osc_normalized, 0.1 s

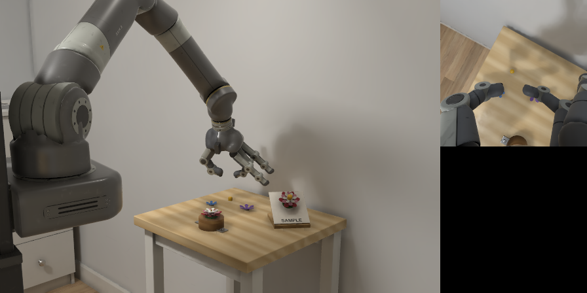R 686 291 93, 30 21 -93, 56 -83 -1, 34, tips 0 -30 158, 30 125 157, 0 27 160, -30 124 157. Base. Camera -236 -923 500, 58 79 -20, 81 -59 0

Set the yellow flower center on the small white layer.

[0.031, 0.030, -0.032, -0.061, 0.085, 0.002, 0.55, 0.000, 0.000, 0.000, 0.000, 0.000, 0.000, 0.000, 0.000, 0.000, 0.000, 0.000, 0.000, 0.000, 0.000, 0.000]
